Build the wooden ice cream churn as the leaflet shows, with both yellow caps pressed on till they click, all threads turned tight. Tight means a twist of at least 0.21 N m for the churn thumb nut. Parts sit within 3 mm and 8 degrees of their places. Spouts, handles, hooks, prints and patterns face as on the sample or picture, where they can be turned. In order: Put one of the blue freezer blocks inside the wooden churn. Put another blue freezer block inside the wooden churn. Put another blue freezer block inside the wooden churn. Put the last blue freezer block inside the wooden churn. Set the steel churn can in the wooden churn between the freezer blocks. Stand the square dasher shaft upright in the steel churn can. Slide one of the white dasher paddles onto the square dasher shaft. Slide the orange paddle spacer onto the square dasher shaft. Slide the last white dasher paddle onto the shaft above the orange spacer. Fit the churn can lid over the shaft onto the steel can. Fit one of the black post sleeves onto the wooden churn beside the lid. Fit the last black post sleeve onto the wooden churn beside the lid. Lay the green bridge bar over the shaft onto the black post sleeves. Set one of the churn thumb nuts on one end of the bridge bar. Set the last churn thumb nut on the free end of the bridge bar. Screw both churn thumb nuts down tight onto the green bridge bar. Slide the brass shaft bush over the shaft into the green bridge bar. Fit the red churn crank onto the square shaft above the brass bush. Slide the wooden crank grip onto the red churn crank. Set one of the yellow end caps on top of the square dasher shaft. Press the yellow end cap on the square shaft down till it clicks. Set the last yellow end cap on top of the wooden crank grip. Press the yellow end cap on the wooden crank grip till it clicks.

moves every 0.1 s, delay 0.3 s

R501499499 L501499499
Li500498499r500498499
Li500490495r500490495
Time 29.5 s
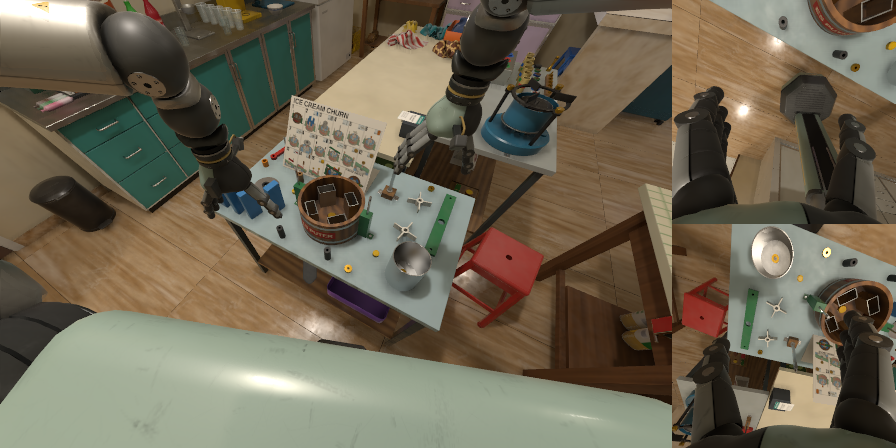C556 R552589350500600500401500514126t500425645i523574647m500574647r477574647e595502290 L446605332500600501599500486126t500576645i523426647m500426647r477426647e384512298

R500500498 Li500486493r500486493
Li500480489r500480489
Li500485491r500485491
Li500487491r500487491
Li500491493r500491493
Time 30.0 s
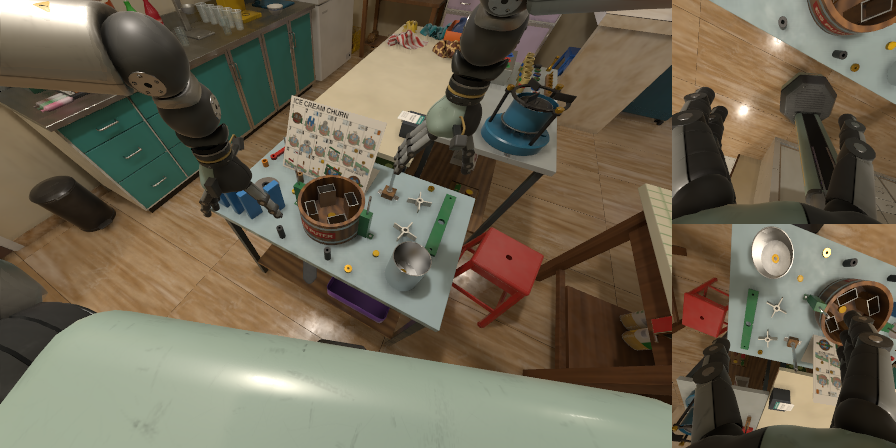C556 R552589349500600499401501514126t500425645i523574647m500574647r477574647e594502290 L446605332500600501599500486126t500576645i523415642m500426647r477415642e384512298

hold
hold
Ri500503499r500503499
Ri500511495r500511495
